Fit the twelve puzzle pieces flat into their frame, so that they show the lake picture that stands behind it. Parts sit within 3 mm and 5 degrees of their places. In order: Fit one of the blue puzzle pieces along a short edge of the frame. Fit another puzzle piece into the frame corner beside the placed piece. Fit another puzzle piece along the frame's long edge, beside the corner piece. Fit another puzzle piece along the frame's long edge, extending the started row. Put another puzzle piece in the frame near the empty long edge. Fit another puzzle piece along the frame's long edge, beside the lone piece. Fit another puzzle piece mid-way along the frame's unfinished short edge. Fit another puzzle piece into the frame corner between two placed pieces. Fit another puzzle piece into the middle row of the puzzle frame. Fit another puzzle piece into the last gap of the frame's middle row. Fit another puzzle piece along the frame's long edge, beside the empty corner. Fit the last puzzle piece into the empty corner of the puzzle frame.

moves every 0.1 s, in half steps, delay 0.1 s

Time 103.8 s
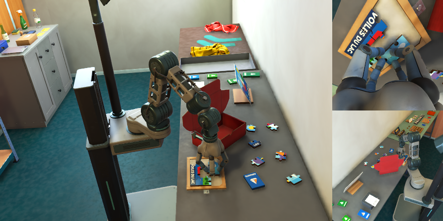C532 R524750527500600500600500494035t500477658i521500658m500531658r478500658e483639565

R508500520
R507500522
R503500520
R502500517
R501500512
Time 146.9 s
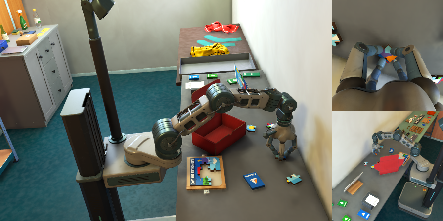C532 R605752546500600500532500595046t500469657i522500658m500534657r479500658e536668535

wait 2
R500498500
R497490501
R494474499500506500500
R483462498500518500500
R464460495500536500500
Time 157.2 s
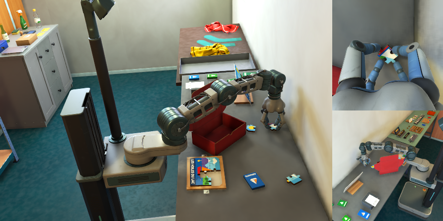C532 R610753604500600500546500411058t500462657i529500657m500539657r471500657e544684574

Ri496500500r504500500
Ri496500500r504500500
Ri496500500r504500500
Ri495500500r499500500
Ri495500500r499500500
Rt500501500i499500499m500498500r502500499
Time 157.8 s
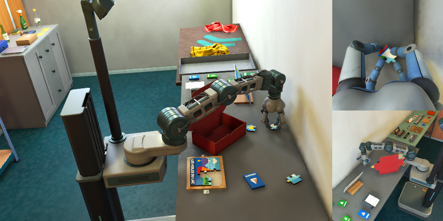C532 R610753604500600500546500411058t500462657i523500658m500539657r475500658e544684574

Rt500504499i495500497m500494498r508500497
Rt500505499i495500497m500493498r509500497
hold
hold
hold
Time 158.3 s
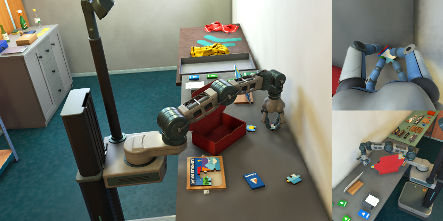C532 R610753604500600500546500411048t500466657i522500657m500532655r478500657e544684574

R500494500
R498484499500498500500
R492470494500496500500
R481458481500492500500
R459452458500486500500e466440444
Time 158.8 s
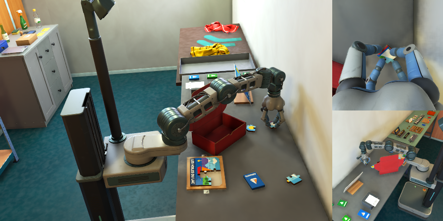C532 R608747603500600500549500413047t500467656i522500657m500532655r478500657e542679572

R434452436500478500500
R418458419500472500500
R411464415499470502500
R407474414499468502500
R405484410501468503500
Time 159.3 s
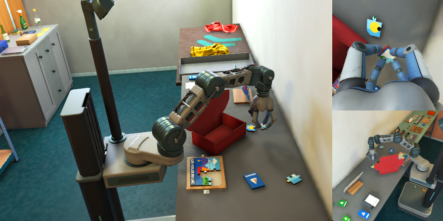C532 R590738585501600500567499426047t500467656i522500657m500532655r478500657e528661554

R403494409501470503500
R402500411499470502500
R400502414499470502500
R400500414500470504500
R403500414500470504500
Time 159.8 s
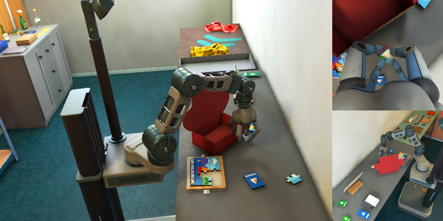C532 R563737561501600500585499447047t500467656i522500657m500532655r478500657e504646533

R402502415499468502500
R401508417499468502500
R400514419499470502500
R401520422499470502500
R402522424499470502500
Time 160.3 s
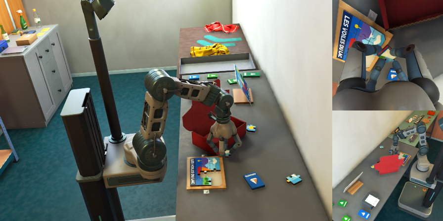C532 R534739537501600500597499477047t500467656i522500657m500532655r478500657e475637515

R411524433499472502500
R426526443499478502500
R451528461499484502500
R471528478
R487520491499496502500
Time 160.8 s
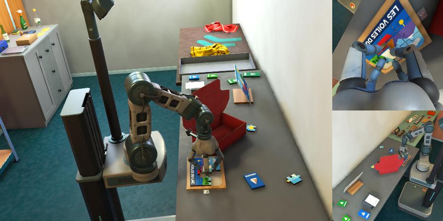C532 R517746524501600500600499495047t500467656i522500657m500532655r478500657e462636510

R496510495
hold
hold
hold
R500496496509500500500
R502494492519500499500
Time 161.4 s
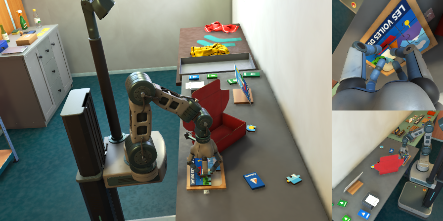C532 R516748523500600500600500496047t500467656i522500657m500532655r478500657e463636510

R502496492519500499500
R500500496513500500500
R501506498
R500510500
R498508499
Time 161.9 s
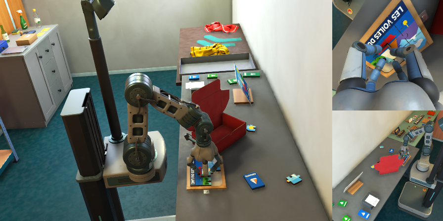C532 R516748522500599512600500496047t500467656i522500657m500532655r478500657e462636508

R496504500
R497506501493502501500
R498508504487502500500
R501508507484500501500
R501508507484500501500
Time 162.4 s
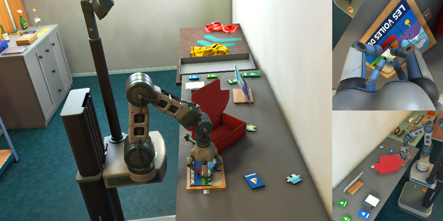C532 R516749522500600507600500495046t500467656i522500657m500532655r479500656e462636509

Rt500501500i496500499m500498500r505500499
hold
Rt500502501i501500503m500500502r500500503
Rt500502501i501500503m500500502r500500503
Rt500502501i500500503m500499502r501500502
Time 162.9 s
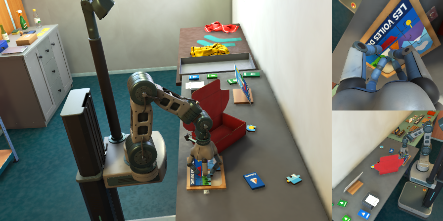C532 R516750523500600500600500495044t500468656i516500655m500531656r484500655e464636510

Rt500504501i497500501m500497501r504500501
Rt500504500i495500500m500496500r505500500
Rt500505500i494500500m500495500r505500500
Rt500506500i494500500m500495500r506500500
Ri495500500m500495500r506500500
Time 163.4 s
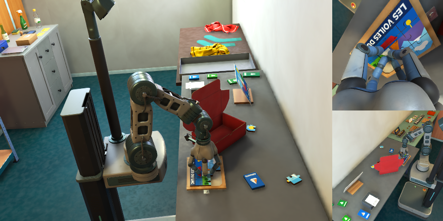C532 R516750523500600500600500495036t500473657i513500658m500527657r488500658e464636510

Rt500505500i494500500m500495500r505500500
Rt500506500m500495500
Rm500495500
Rt500505500m500495500
Rt500506500m500495500
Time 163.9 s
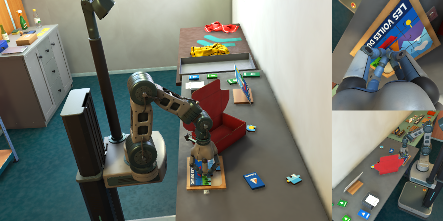C532 R516750523500600500600500495019t500482658i508500659m500520658r492500659e464636510

Rt500506500m500495500
Rt500506500m500495500
Rt500491499i516500498m500507500r483500500
Rt500477500i526500498m500520499r477500499
Rt500482499i523500499m500521499r474500498
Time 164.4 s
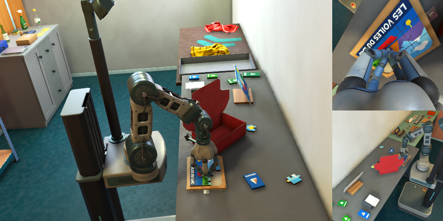C532 R516750523500600500600500495012t500485659i510500659m500516658r490500659e464636510

Rt500485499i519500499r482500498
Rt500494499i510500500m500508500r490500499
hold
hold
hold
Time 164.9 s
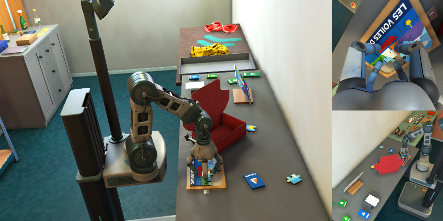C532 R516750523500600500600500495055t500463657i537500658m500537657r463500657e464636510

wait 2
R500494500
R500484500
R515474497500506500500
R545470492500514500500
R577472486500526500500
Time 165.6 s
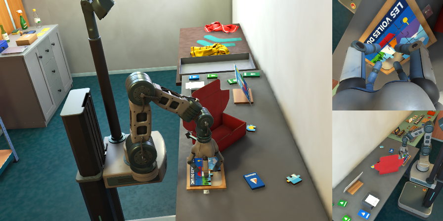C532 R520745522500600500600500490056t500463657i537500658m500537657r463500657e464636510

R606474483499536502500e571518506
R621478480499540502500
R625482477498542499500
R630488480499542497500
R630494480499542497500
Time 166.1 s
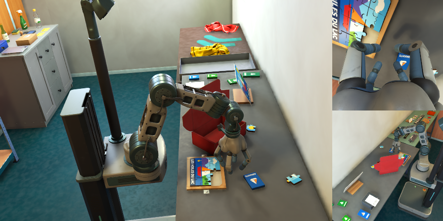C532 R552740517499600500589501455056t500463657i537500658m500537657r463500657e488642511

R628500479499542497500
R630506480499542497500
R630510480499542497500
R628516479499542497500e609568507
R618522480499540497500e605574507
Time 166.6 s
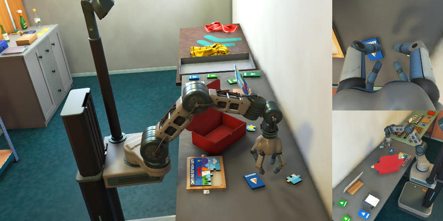C532 R583741511499600500568501427056t500463657i537500658m500537657r463500657e511652513

R605524485499536497500e592572509
R582524489499528497500
R556526493499518497500
R533520497499510497500
R516510499499504497500
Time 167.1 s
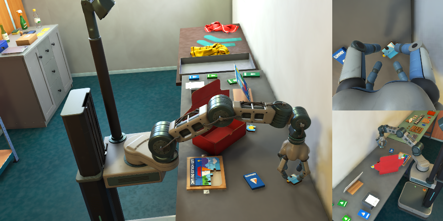C532 R605748507499600500546501411056t500463657i537500658m500537657r463500657e535671515

R506502501
hold
R500500500
hold
hold
R501512498
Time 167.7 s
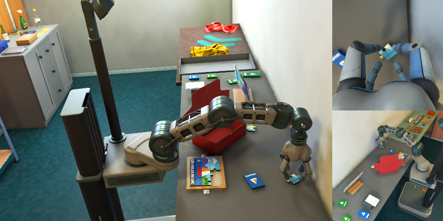C532 R606748507500600500546500411056t500463657i537500658m500537657r463500657e535672515

R501524498
R501526498
R501520498
R500510500
hold
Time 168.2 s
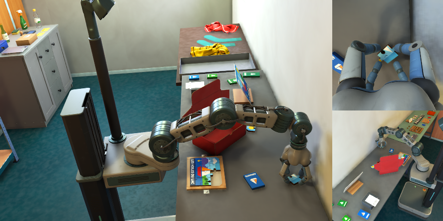C532 R607753507500600500546500411056t500463657i537500657m500537657r463500657e536673515

hold
Rt500505500i495500500m500495500r505500500
hold
Rt500505500i495500500r499500500
Rt500505500i494500500m500495500r499500500
Rt500505500i495500500m500495500
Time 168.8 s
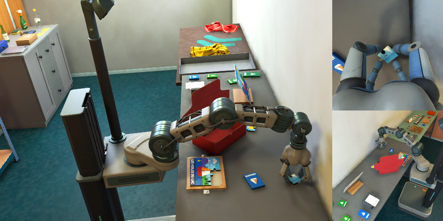C532 R607753507501600500546500411046t500468657i533500658m500533657r464500658e536673515

Rt500505500i500500499m500495500
Rt500505500i501500500m500495500
Rt500505500m500495500
Rt500505500m500495500
Rt500505500m500495500
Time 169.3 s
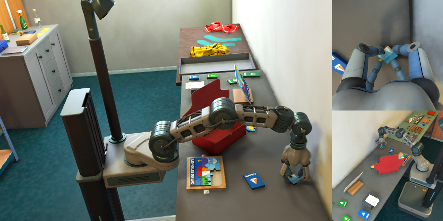C532 R607753507500600500546500411033t500475658i532500657m500526657r463500658e536673515

Rt500505500m500495500
Rt500506500m500495500
Rt500501500m500495500
Rt500503498i495500498m500496498r505500498
Rt500505497i492500497m500492496r508500497
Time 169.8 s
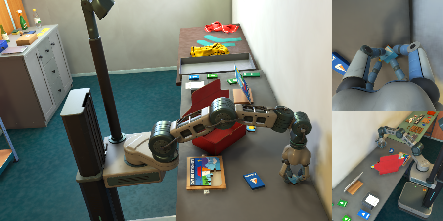C532 R607752507501600500546500411024t500479658i533500658m500522658r464500658e536673515

Rm500493496r508500498
hold
hold
R500496500
R497486501
R487468502500496500500t500505498i493500498m500494497r503500499
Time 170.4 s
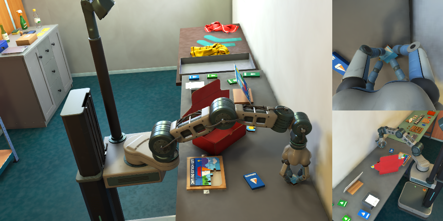C532 R606752507500600500546500411024t500479658i532500657m500522657r468500657e536673515

R472456506500488500500t500504498i494500498m500495498r502500499
R443452511500476500500
R413456516499464502500
R391462520499456502500e400432489
R381470521502454501500t500505498i493500498m500494497r503500499e393436485
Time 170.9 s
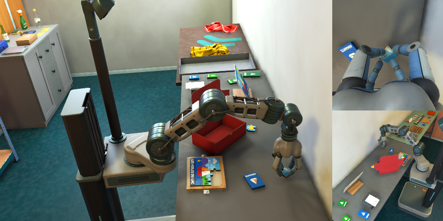C532 R595742509501600500560499420024t500479658i532500657m500522657r467500656e524660514

R375484523502454501500m500493497r503500499
R374496525501452503500t500505498
R374504525501452503500i497500499m500492497
R375508523501454503500r501500500
R377512524501454503500
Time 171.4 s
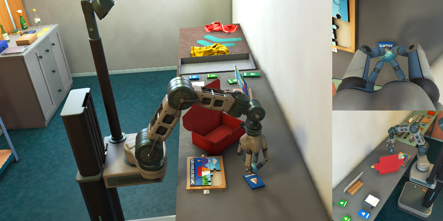C532 R562739516501600500588499453024t500479657i528500656m500523658r471500655e495645512

R382518524501452503500
R392522521501456503500
R409522516499464502500
R437526512499476502500
R462528507501486503500
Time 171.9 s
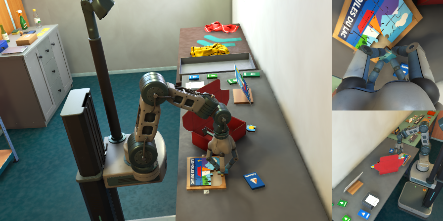C532 R532743521501600500600499491024t500479657i528500656m500523658r471500655e473638511

R483522502i498500499m500493497r499500500
R493512501502498501500t500504499i499500500m500494498r498500501
hold
hold
hold
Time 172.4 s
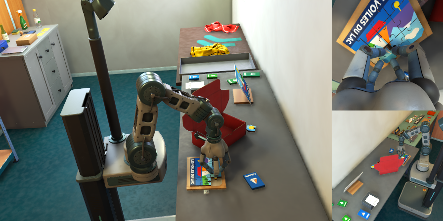C532 R527748522500600500600500498024t500480658i528500656m500523658r470500656e472638511

R505482503
R513464505
R538458513
R562464523
R577484529
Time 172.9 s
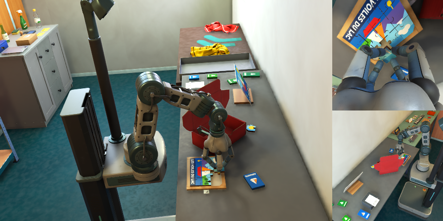C532 R535740525500600501600500498024t500480658i528500656m500523658r469500656e474638512

R580506528e571524519
R572528526
R557542521t500504498i498500499m500493497r501500499
R536546514r502500499
R513542505t500505498i497500499m500492497
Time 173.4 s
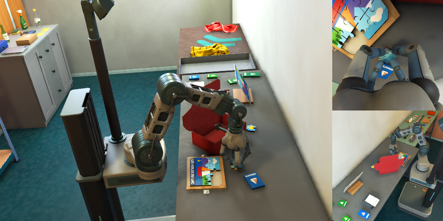C532 R551746531499600500600501498024t500480658i528500656m500523658r470500656e490643516

R501530498
R500520500t500504498i498500499m500493497r499500500
R500510500i499500500m500494498
Ri499500500m500496498
Rt500501500
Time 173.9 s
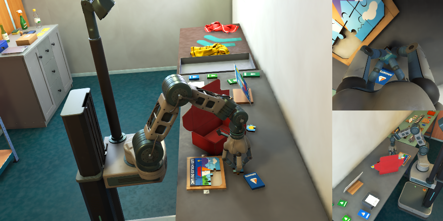C532 R552752531500600500600500498015t500483656i526500656m500517656r470500656e494645517

Rt500501502i499500502m500499502r501500502
Rt500501502i499500502
Rt500502501i498500501m500499501
Rt500504500i496500500m500496500r504500500
Rt500493500i501500500m500509500r504500500
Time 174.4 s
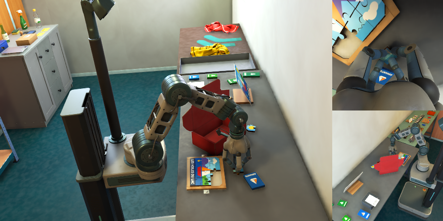C532 R552752531500600500600500498012t500485657i525500657m500516657r471500657e494645517

Rt500476500i513500500m500522500r490500500
Rt500473499i515500500r487500500
Rt500480499i513500500m500520500r485500500
Rt500494500i506500500m500509500r490500500
Rt500501501i501500500m500502500r493500500
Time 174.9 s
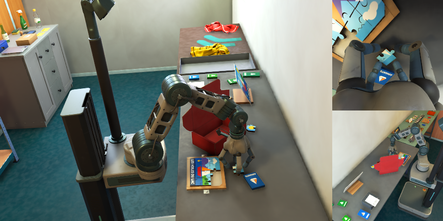C532 R552752531500600500600500498061t500460657i538500657m500539657r460500657e494645517

hold
Rr499500500
Rr501500500
Rr502500501
Rr503500501
R500498500r504500501
Rr505500500
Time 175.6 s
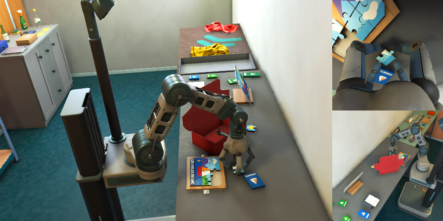C532 R552752531500600500600500498057t500462658i537500657m500538657r458500658e494645517

R500492500
R500486500
R500484500500502500500
R502484501500506500500
R502488501
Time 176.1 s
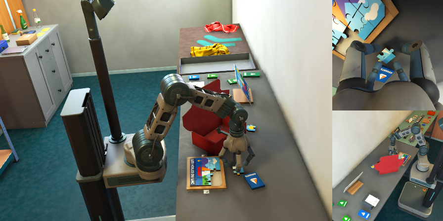C532 R552749531500600500600500497057t500462658i537500657m500538657r462500658e493645517

R500494500500504500500
hold
hold
R504502488500494500500
R507508479500492500500
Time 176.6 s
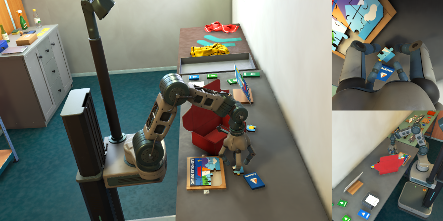C532 R552748530500600500600500496057t500462658i537500657m500538657r462500658e492644517

R505516482500494500500
R501522494
R500520500
R500514500
R500508500
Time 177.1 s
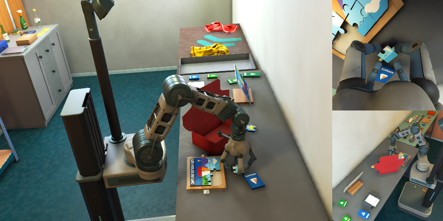C532 R553752528500600500600500499057t500462658i537500657m500538657r462500658e495646516

hold
hold
Rt500505500i495500500m500495500
hold
Rt500505500
Rt500505500i495500500m500495500
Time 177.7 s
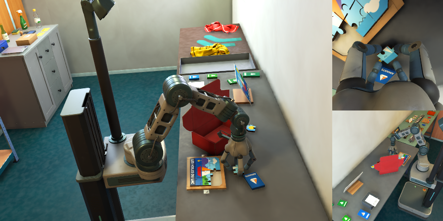C532 R553753528500600500600500499049t500466658i535500658m500534657r462500658e495646516

Rt500505500i494500500m500495500
Rt500505500
Rt500505500i494500500m500495501
Rt500505500i493500499m500495500
Rt500505500i493500499m500495500
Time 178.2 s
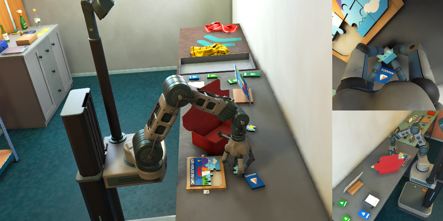C532 R553753528500600500600500499036t500474658i532500659m500528658r461500658e495646516

Rt500506500i492500499m500494500r502500500
Rt500506500i493500499m500495500
Rt500506500i494500500m500495500
Rt500506500i499500500m500494500
R501506498t500503498i496500498m500496498r505500498
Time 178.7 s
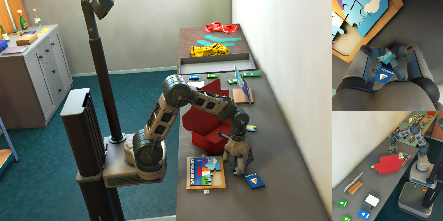C532 R553752528500600500600500499024t500480659i526500659m500523659r462500658e495646516

Rt500505497i491500496m500492496r509500497
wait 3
R501498498
R498488499
R488466498i493500497m500493497r508500498
R472450497500502500500t500504498m500494497r507500498
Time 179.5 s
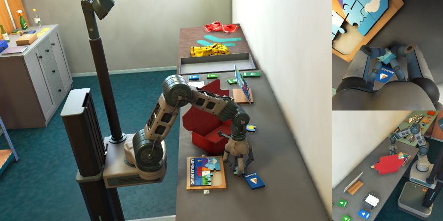C532 R552751528500600500600500499024t500480658i526500658m500523658r462500658e492644516

R444448491500506500500
R418460489500506500500
R405486487500504500500
R411512485t500505498m500493497r508500498
R439530491i492500497m500492497
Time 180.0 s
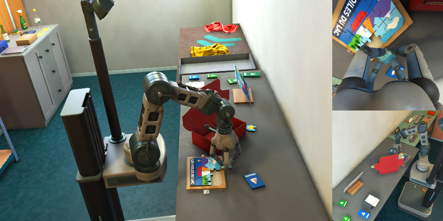C532 R534742525501600500600499495024t500480658i526500658m500523658r462500658e472638512

R466534496
R488526498r509500498
R496512498
R498504499
hold
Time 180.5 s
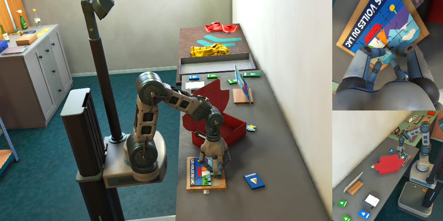C532 R527748524500600500600500495024t500480658i526500658m500523658r462500658e471638512

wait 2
R500500500
R500502500
R500506500
R500508500
R500508500
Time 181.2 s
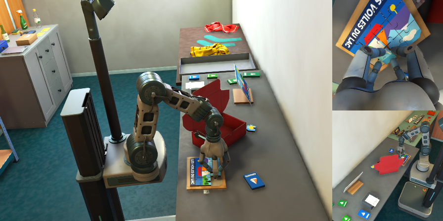C532 R527749524500600500600500495024t500480658i526500658m500523658r462500658e472638512

R500508500
hold
hold
R500500500
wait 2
Rt500499499i497500498m500498498r506500498
